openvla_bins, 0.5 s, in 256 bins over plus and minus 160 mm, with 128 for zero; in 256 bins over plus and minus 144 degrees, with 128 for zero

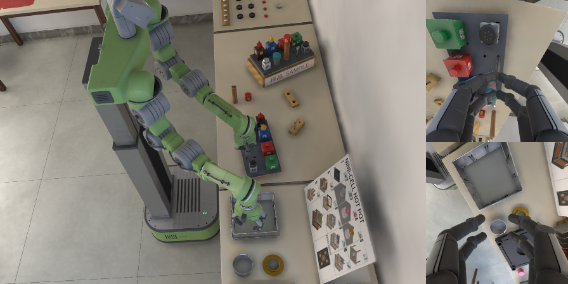R 135 293 1471, 11 56 82, 92 25 -30, 40, tips 19 -28 146, 18 28 147, -18 28 146, -18 -28 146. L 145 11 1790, 9 31 95, -98 21 3, 1, tips 18 8 146, 18 -9 146, -18 -7 146, -18 5 146. Base. Camera 1612, -11 -57 -82

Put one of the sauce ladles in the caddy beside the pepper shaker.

128 128 128 128 128 128 81 128 128 128 128 128 128 128 128 128 128 128 128 129 130 132 129 128 128 0 128 128 128 128 128 128 128 128 128 128 128 128 128 128 128
